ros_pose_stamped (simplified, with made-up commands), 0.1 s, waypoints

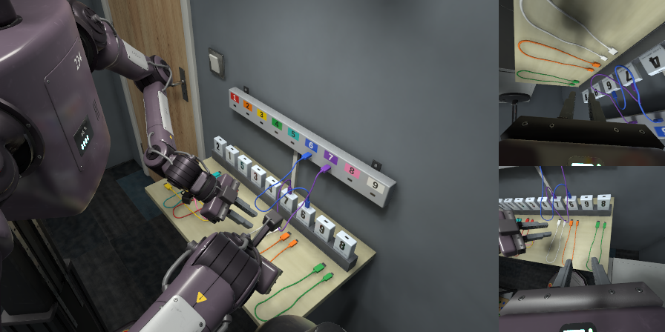R 413 -111 206, 31 50 -81, 72 -67 -14, 36. L 412 78 132, 73 -16 -67, 42 87 24, 23. Base. Camera 351 -517 796, 8 77 -63, 99 -10 0
right_pose: {position: {x: 0.4134, y: -0.1108, z: 0.2062}, orientation: {x: -0.880, y: -0.359, z: -0.251, w: 0.184}}
right_gripper: {position: 0.0358}
left_pose: {position: {x: 0.4119, y: 0.0782, z: 0.1318}, orientation: {x: 0.251, y: 0.878, z: 0.023, w: 0.407}}
left_gripper: {position: 0.0233}
base: {forward: 0.0000, left: 0.0000, turn_left: 0.000}

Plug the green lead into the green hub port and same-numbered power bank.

right_pose: {position: {x: 0.4087, y: -0.1165, z: 0.2019}, orientation: {x: -0.876, y: -0.370, z: -0.243, w: 0.194}}
left_pose: {position: {x: 0.4256, y: 0.0653, z: 0.1281}, orientation: {x: 0.163, y: 0.903, z: -0.015, w: 0.398}}
base: {forward: 0.0002, left: -0.0001, turn_left: 0.000}
